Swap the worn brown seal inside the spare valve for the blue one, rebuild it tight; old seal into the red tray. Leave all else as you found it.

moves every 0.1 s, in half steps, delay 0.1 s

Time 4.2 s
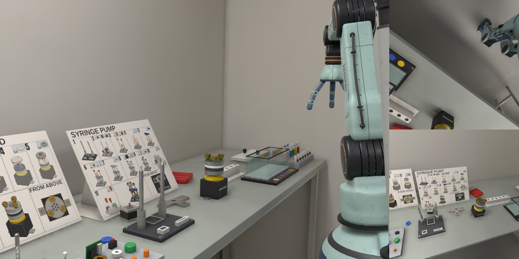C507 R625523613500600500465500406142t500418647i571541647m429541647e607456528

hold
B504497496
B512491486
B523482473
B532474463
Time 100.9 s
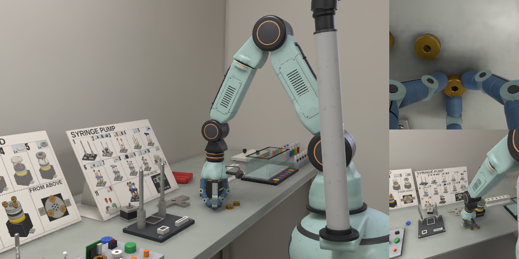C507 R519603573500600500412500452018t500483646i516509646m485509647e559465553

Rt500497500i502502500m497501500
Rm498501500
Ri501500500
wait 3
R500478500t500489500i510506500m489507500
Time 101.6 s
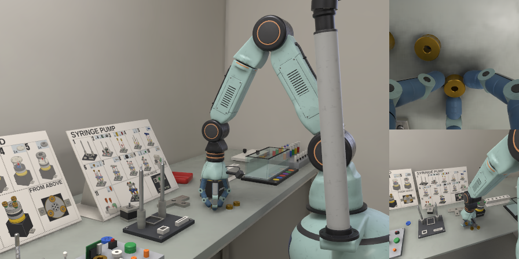C507 R519603573500600500413500452024t500480646i518510646m483509646e559465553

R500452500t500476500i521512500m478513500
R500428500500502500500t500474500i523513500m477514500
R500410500500506500500t500482500
R498400500500512500500i508505500
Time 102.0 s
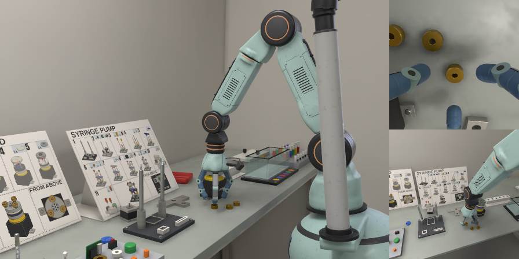C507 R519591573500600500412500453070t500456646i537521647m463522647e570460547

R498398500500518498500
R499398504500522498500
R501404514500524500500
R502420543498528500500
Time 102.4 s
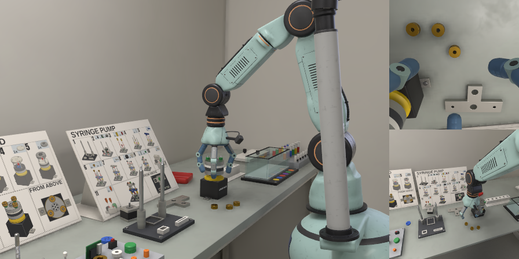C507 R519569574500600501406500465081t500451646i542524647m458524647e583455541

R503444569498528499500
R502470590500526498500
R502492598501524498500
R503502602502522500500
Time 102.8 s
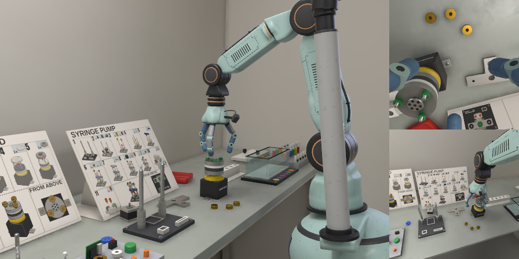C507 R519558590500600499401500485081t500451646i542524647m458524647e580456545

R504508598502520500500
R503522569502518500500
R501532537502514500500
R500524515502508500500
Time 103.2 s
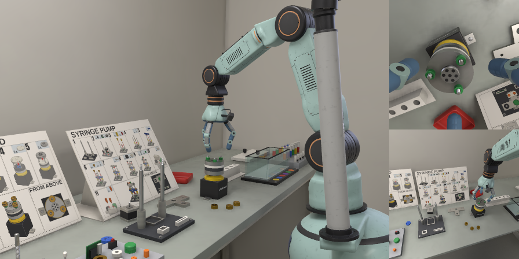C507 R520562607501600499400501499081t500451646i542524647m458524647e574459553

hold
hold
hold
R500520500500500502500
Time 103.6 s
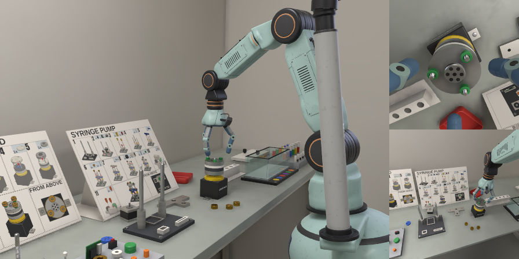C507 R520564608501600500400501502081t500451646i542524647m458524647e573460553

R500538500
R500550500
R500552498
R500544498
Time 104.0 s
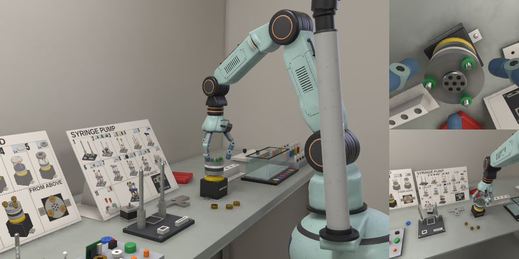C507 R520572608500600500400500502081t500451646i542524647m458524647e570462557

R500532498
R500516500
hold
hold
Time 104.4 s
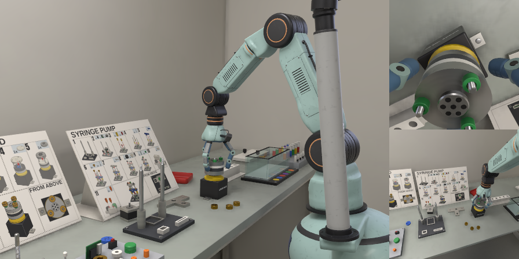C507 R520578608500600500400500502081t500451646i542524647m458524647e569463558

Rt500505500i496497500m504497500
hold
Rt500505500i496498500m504497500
Rt500505500i496498500m504498500
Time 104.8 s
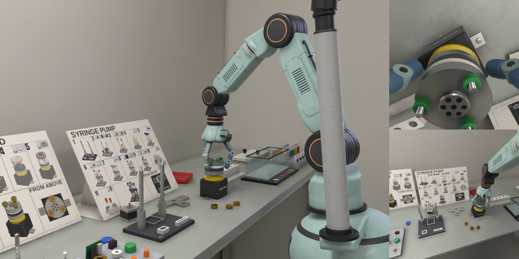C507 R520578608500600500400500502072t500456646i539522647m462522647e569463558

Rt500505500i495498500m504498500
Rt500501500i498499500m501499500
Rt500505499i494496499m507496499
Rt500511497i486492496m514492496
Rt500516496i480488494m520488494
Ri481489494m519489494
hold
